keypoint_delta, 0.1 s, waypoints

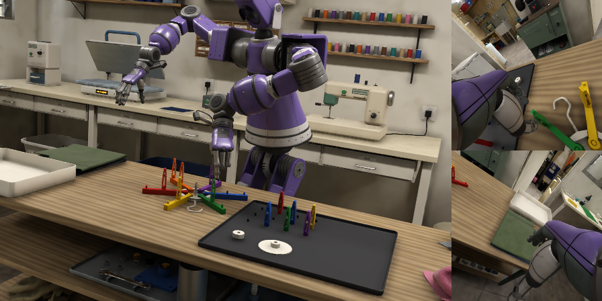R -360 267 1964, 0 100 0, -56 0 -83, 96, tips 15 -12 123, 21 106 124, 4 106 125, -13 107 122. L 6 381 1384, 1 100 -7, -11 7 99, 21, tips 15 -22 124, 15 -73 125, 6 -43 69, -10 -39 63. Base. Camera 489, 2 22 98, 100 -9 0

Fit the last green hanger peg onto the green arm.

R501500499500499501500499501 L541482467504500509496501499t500501500i500500500m500500504r500499502 B500499500
